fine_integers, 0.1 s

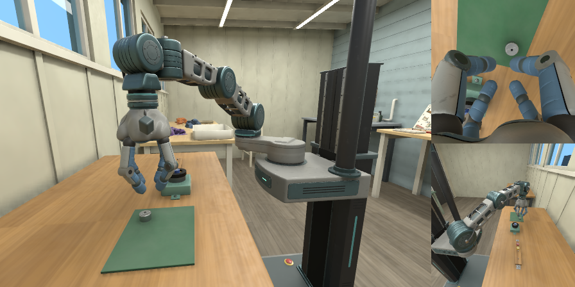R 512 295 81, 0 -1 -100, 87 -50 0, 35, tips 0 -27 158, 27 0 158, 0 27 157, -27 0 158. Base. Camera 409 724 250, -10 -97 -20, -99 10 -1
51221,29502,8129,27191,15689,-108,3502,0,-2689,15751,2654,0,15766,0,2714,15735,-2653,0,15757,0,0,0

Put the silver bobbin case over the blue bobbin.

51963,31831,5614,27180,15742,22,3484,0,-2676,15779,2691,0,15779,0,2726,15731,-2696,0,15796,1,0,0
